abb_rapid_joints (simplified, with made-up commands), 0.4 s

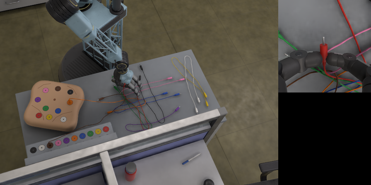R joints -38 51 43 125 -73 29 23, 192 519 27, -4 8 -100, -41 91 9, 4, tips 0 -16 157, 30 95 176, 0 12 159, -30 98 175. Torso joints 544. Base. Camera 952 1187 1811, -39 -28 -88, -67 74 6
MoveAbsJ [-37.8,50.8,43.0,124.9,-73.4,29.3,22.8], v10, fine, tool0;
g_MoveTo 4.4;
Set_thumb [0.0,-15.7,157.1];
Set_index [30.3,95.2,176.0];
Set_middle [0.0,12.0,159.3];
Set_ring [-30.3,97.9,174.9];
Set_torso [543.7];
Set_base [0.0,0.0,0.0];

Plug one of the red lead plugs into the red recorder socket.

MoveAbsJ [-35.6,49.6,45.5,125.0,-70.4,31.0,19.8], v50, fine, tool0;
g_MoveTo 0.0;
Set_thumb [0.0,-5.5,151.6];
Set_index [30.3,94.2,176.3];
Set_middle [0.0,-5.6,149.2];
Set_ring [-30.3,94.8,176.4];
